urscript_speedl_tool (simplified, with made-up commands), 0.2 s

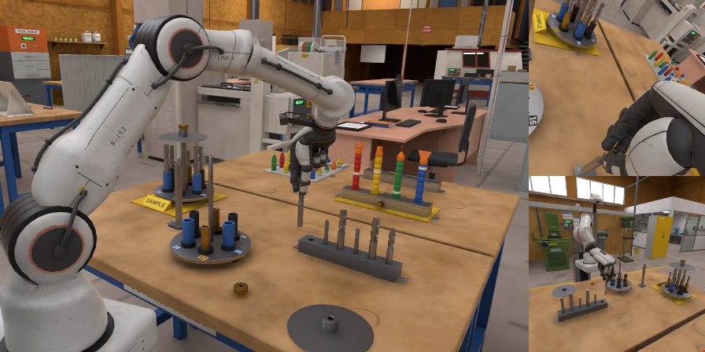R 113 347 1108, 0 100 0, -20 0 98, 3, tips 21 54 176, 34 76 178, 9 81 178, -14 59 81, -31 58 74. Base. Camera 539, 1 28 96, 100 -3 0

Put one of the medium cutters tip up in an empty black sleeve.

speedl(in_tool([0.210, 0.086, -0.125, 0.00, 0.00, 0.00]), a=5)
rq_move(255)
set_thumb([0.000, 0.000, 0.000])
set_index([0.000, 0.000, 0.000])
set_middle([0.000, 0.000, 0.000])
set_ring([-0.005, 0.007, -0.002])
set_little([0.000, 0.000, 0.000])
set_base([0.000, 0.000, 0.00])
